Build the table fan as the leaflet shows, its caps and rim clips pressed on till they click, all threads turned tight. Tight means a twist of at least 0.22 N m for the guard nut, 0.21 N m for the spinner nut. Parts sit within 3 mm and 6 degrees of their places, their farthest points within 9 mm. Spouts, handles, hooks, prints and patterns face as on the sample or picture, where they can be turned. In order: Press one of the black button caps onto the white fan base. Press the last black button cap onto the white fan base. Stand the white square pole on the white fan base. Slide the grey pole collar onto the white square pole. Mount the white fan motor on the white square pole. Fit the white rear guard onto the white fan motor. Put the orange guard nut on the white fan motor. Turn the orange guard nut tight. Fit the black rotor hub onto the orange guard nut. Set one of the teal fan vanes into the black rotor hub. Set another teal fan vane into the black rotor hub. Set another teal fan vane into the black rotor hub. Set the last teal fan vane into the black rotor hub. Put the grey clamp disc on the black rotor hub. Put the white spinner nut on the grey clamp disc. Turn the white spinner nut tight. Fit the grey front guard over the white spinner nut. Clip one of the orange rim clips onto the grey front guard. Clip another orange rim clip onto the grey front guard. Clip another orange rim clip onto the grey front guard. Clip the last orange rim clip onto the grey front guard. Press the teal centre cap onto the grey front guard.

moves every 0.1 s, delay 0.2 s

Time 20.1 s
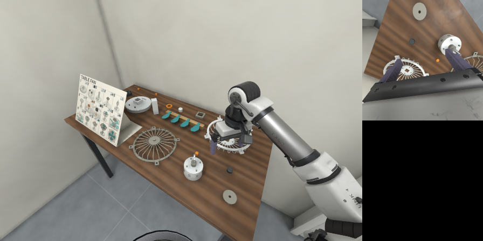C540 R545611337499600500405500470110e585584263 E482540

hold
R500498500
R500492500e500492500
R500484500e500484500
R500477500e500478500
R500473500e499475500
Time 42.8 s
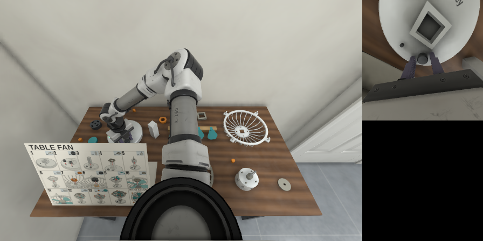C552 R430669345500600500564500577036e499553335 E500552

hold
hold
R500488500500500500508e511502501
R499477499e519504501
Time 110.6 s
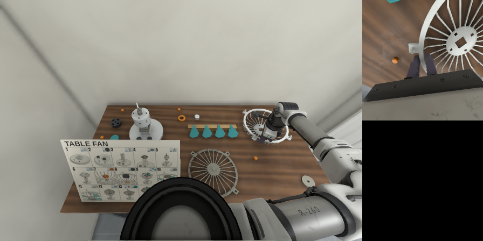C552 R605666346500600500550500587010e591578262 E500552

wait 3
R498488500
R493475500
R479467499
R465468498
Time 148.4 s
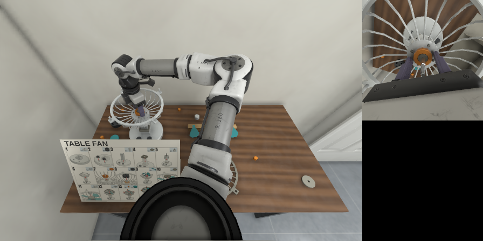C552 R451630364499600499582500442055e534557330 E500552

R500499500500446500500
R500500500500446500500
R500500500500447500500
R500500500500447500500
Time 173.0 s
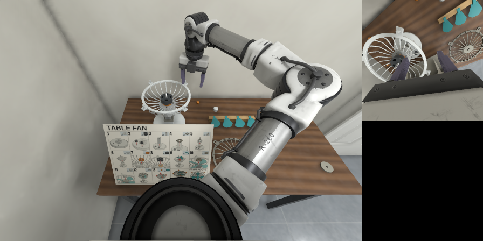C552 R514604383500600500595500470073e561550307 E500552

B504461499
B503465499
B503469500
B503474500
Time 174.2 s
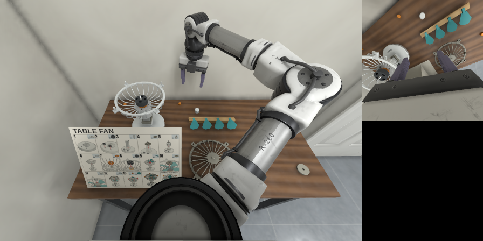C552 R514604383500600501595500470073e564550308 E500552

R501513500500499500487
R503527501500498500500
R506543502500496500500
R507552502500493500500
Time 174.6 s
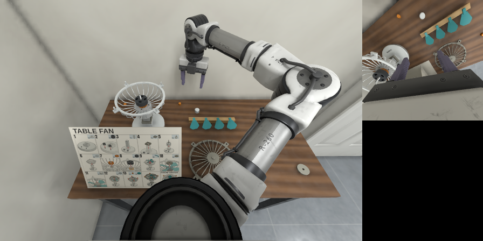C552 R515609383500600501596500472073e565552308 E500552

R507557502500491500500
R507557502500490500500
R507557502500490500500
R507557502500490500500
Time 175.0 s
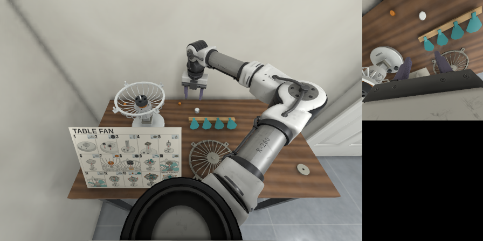C552 R517631384500600500599500483060e567563309 E500552

R507556503500491500500
R507554503500492500500
R505545502500494500500
R504533501
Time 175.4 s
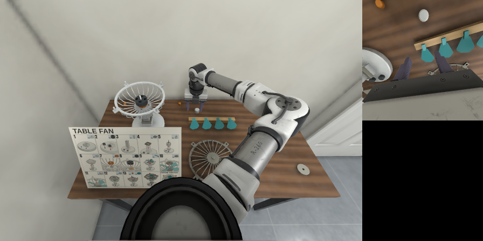C552 R520654385500600499600500496060e567575310 E500552

R502517500
hold
R500500500
hold
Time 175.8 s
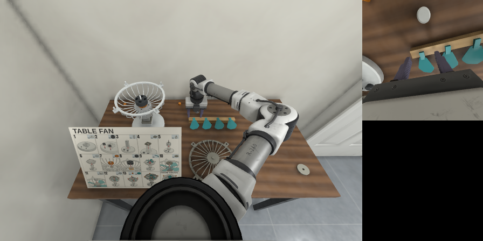C552 R521663385500600500600500499060e566580311 E500552

R500501500500500500469
R499507500500499500500
R499513499
R499515499500499500500
R499512500
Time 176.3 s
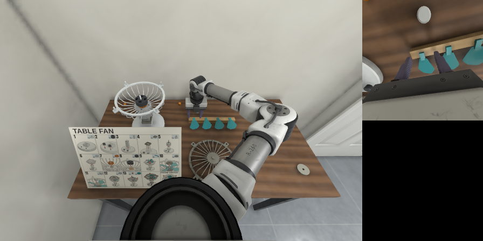C552 R521666385500600499600500500043e566581311 E500552

R500507500
hold
hold
R500500500500500500471
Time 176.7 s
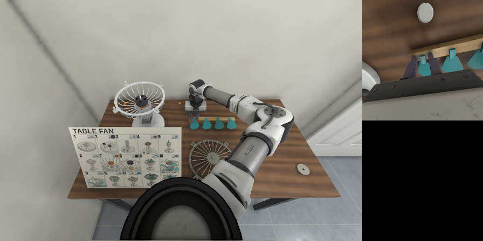C552 R521669385500600500600500500029e566583311 E500552

hold
hold
hold
hold
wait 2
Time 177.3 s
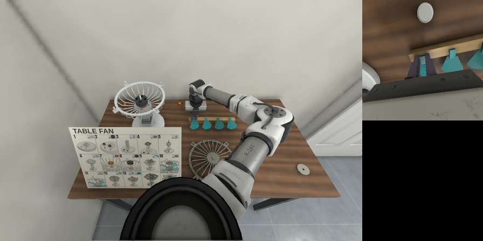C552 R521669385500600500600500500013e566583312 E500552

hold
R500493500
R500486500
R500481500
R499478500500499500500
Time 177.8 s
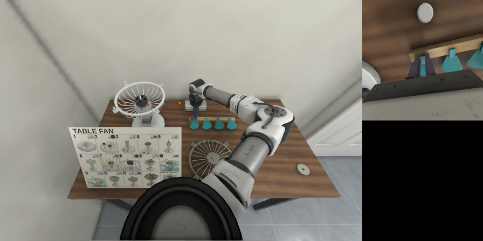C552 R521667385500600500600500500013e566582311 E500552

R492469499500496500500
R484461497500491500500
R478460497500486500500
R477463497500482500500
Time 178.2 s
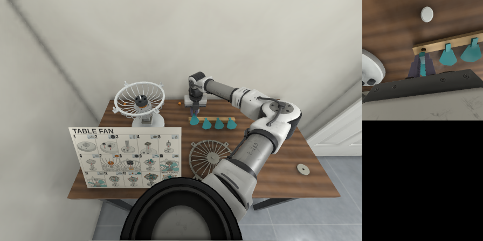C552 R517652384500600500600500509013e566575311 E500552

R478467497500480500500
R480469497499480500500
R480471497499480500500
R481471498500480500500
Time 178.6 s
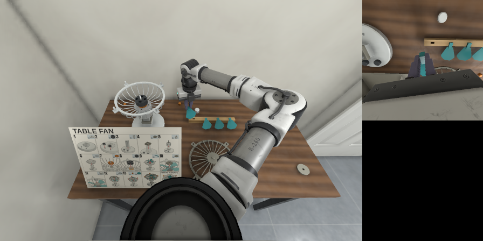C552 R509640383500600500595500532013e564568313 E500552

R481471497500479500500
R481470498500479500500
R481471497499480500500
R480471498500480500500
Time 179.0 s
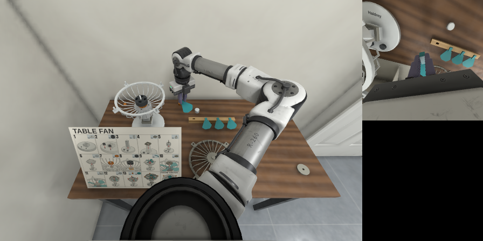C552 R500627382500600500579500561013e560562315 E500552

R480471498500480500500
R480471497500480500500
R479472497500480500500
R476475497499480500500
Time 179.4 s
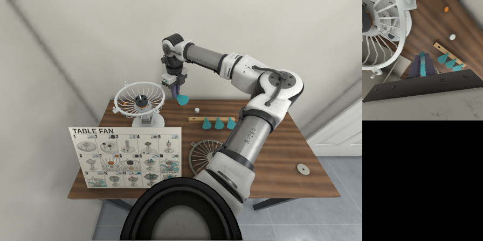C552 R493616381500600500561500579013e556557317 E500552

R473480497499480500500
R469485496500480500500
R466491495500480500500
R464495495500480500500
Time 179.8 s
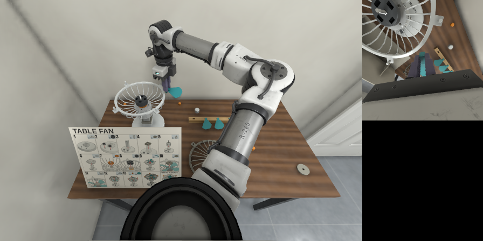C552 R480607380500600500533500594013e549554321 E500552

R460498495500481501500
R457499495500483501500
R463503496500487500500
R474509497500493500500
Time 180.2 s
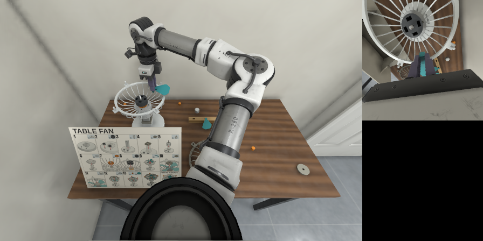C552 R464606378500600500508500600013e540554327 E500552

R487517499500497500500
R496522500
R500516500
hold
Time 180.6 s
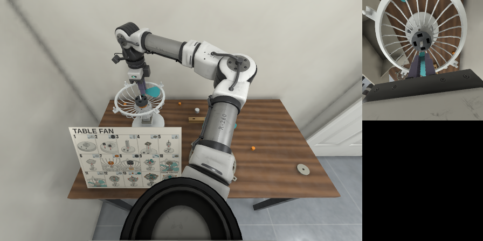C552 R459612377501600500503500600013e535557330 E500552

hold
hold
R500501500
R500502501
R499504502
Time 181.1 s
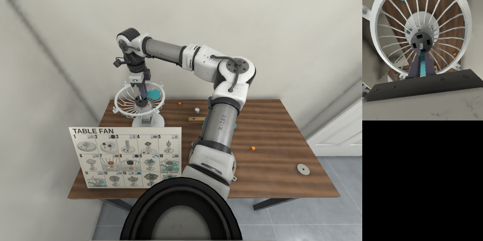C552 R459613377500600500503500600013e535558330 E500552

R499505502500500499500
R499505502
R500505501500500499500
R500505500500500499500
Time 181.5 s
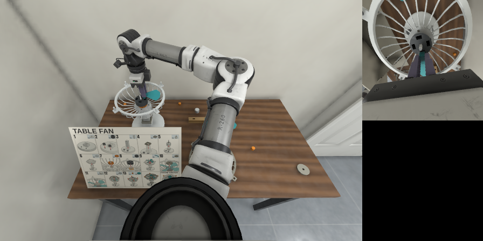C552 R459615378501600500503500600013e534558330 E500552

R500506500
R500506500
R500506500
R500506500
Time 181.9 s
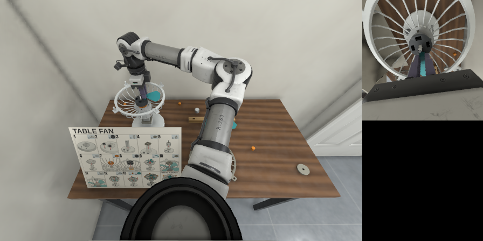C552 R459617378502600500503500600013e534559331 E500552

R500506500
R500506500
R500506500
R500505500
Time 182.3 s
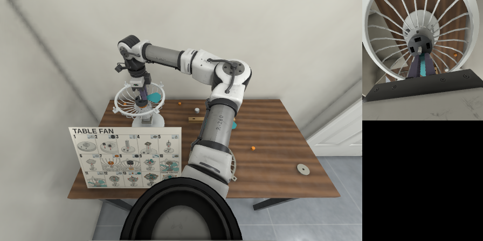C552 R459620378502600500503500600013e534560331 E500552

R500503500
hold
hold
R500501500
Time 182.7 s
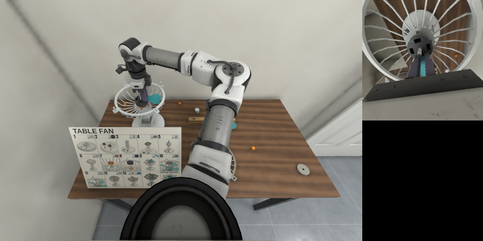C552 R459621378502600500503500600013e534561331 E500552

R500500500500500500511
hold
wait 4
R500498500500500500536
R500488500
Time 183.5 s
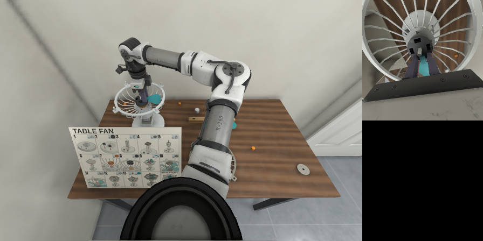C552 R459621378502600500503500600024e534561331 E500552

R501478500500501500500
R509477501500502500500
R519483502500504500500e513495493
R534489503500509500500
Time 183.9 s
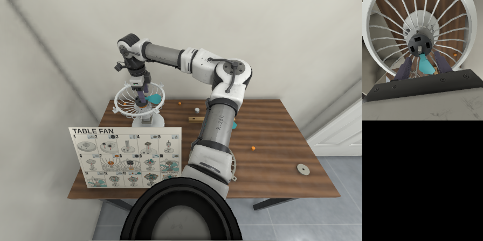C552 R459615378502600500504500600060e535558330 E500552

R544493504500514500500
R546496504500518500500
R541499503500519500500
R537503503500519500500
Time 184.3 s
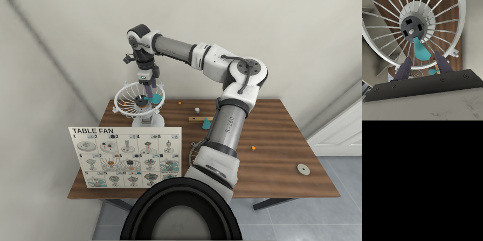C552 R474611379502600500519500598060e545556324 E500552

R536507503501520500500
R535513503501520500500
R533517503500520500500
R530522503500520500500
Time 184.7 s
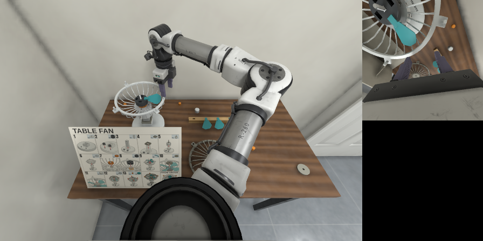C552 R489613380501600500545499589060e555556318 E500552

R528526503500520500500
R526527503500519500500
R526527503500519500500
R526527503501520500500
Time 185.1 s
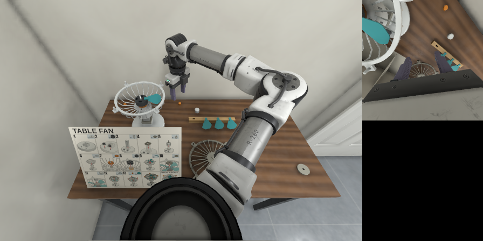C552 R502623382501600499571500571060e561560314 E500552

R526527503501520500500
R526527502500520500500
R526527502500519500500
R526527502500519500500
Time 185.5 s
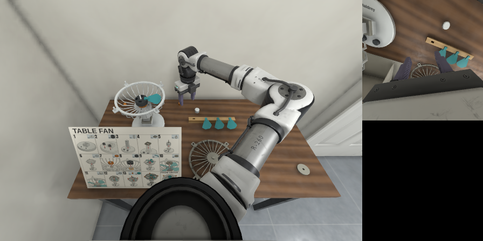C552 R513634383501600500588500548060e565565311 E500552

R525527503501520500500
R526528503501520500500e509518492
R528529503500520501500
R531533503500518501500
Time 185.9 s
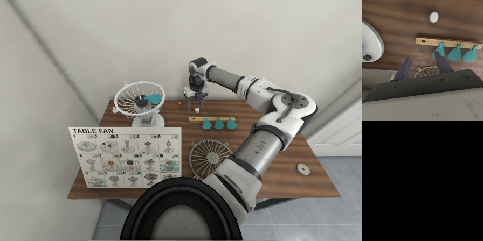C552 R522644383501600500597499525060e569571308 E500552

R534536503500515500500
R529532502500510499500
R521524502501505500500
R511513501
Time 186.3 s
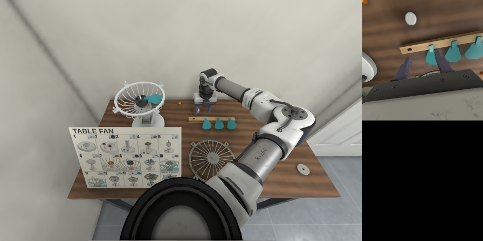C552 R535658384500600499600500501060e572579305 E500552

R505505501
hold
hold
hold
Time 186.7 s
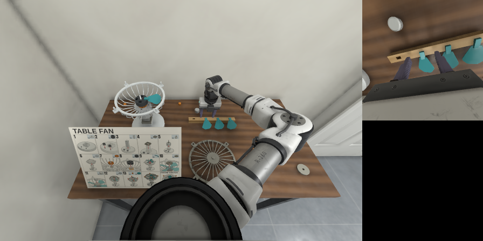C552 R539663385500600500600500499060e572581304 E500552

hold
R499499500
hold
hold
hold
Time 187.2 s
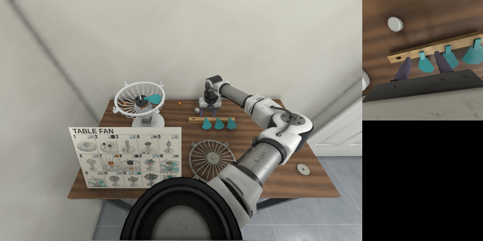C552 R539663385500600500600500499060e572581304 E500552

R499507500500500500468
R499515499
R499517499
R500513500
R500507500
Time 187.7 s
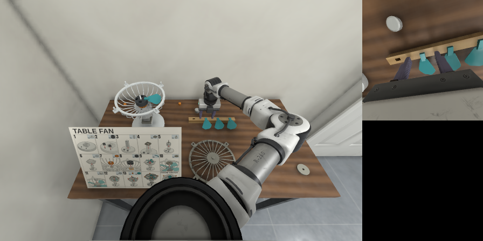C552 R539668384500600500600500499056e572583305 E500552

hold
hold
R500500500500500500472
hold
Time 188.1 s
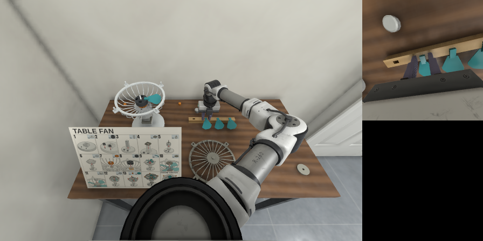C552 R539669385500600500600500499021e571584305 E500552

R500500500
hold
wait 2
R500494500
R500487500
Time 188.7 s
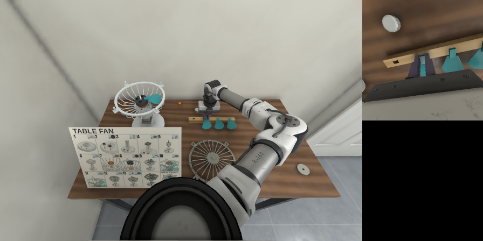C552 R539669385500600500600500499013e572584305 E500552

R500480500
R498477500
R490473498499500500500
R480467497
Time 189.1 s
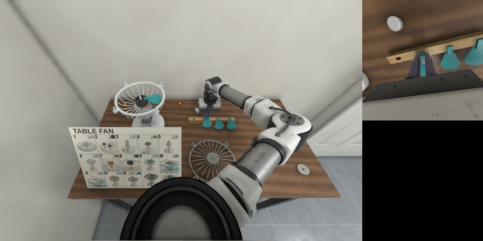C552 R538662385500600500600500499013e572580304 E500552

R469462496
R463459494
R460458494
R459459494
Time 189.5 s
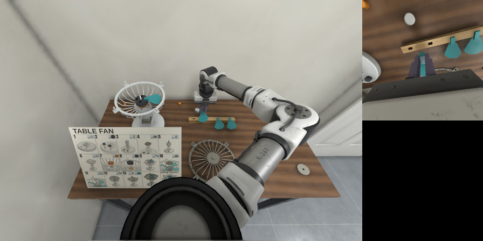C552 R525645383500600500600500499013e571572306 E500552

R459459494
R459459494
R459459493500501500500
R459459493
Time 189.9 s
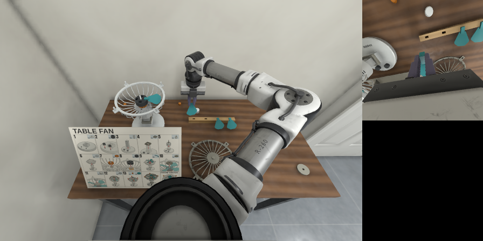C552 R511630381500600500600500499013e566563310 E500552

R459459494
R457461494
R454466493
R450472492e472488517
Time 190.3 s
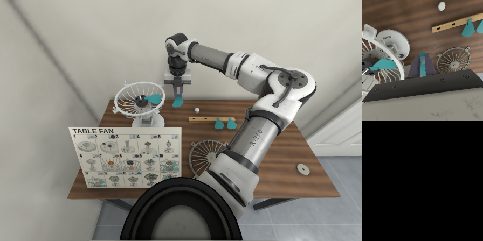C552 R491612378500600500600500498013e558554315 E500552

R447480492
R445488493500501500500
R444495493
R445502492
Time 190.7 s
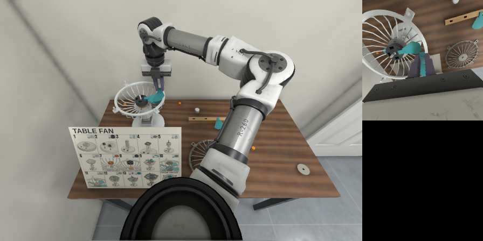C552 R470604375500600500600500497013e545549322 E500552

R456509493
R470516496
R485522498
R495524499
